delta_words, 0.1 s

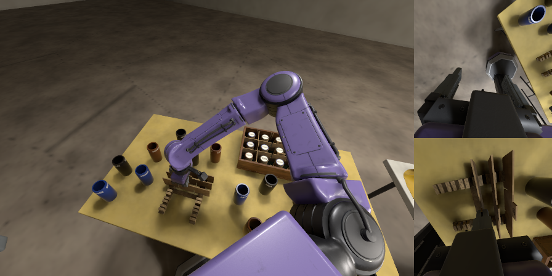R -92 618 293, 0 100 0, 28 0 96, 2. L -489 400 27, 0 100 0, 87 0 48, 94. Base. Head -29 49. Camera 702, 0 75 66, 100 0 0

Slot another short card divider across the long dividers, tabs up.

R up 37 close 2 L right 0 B500500500 E500500
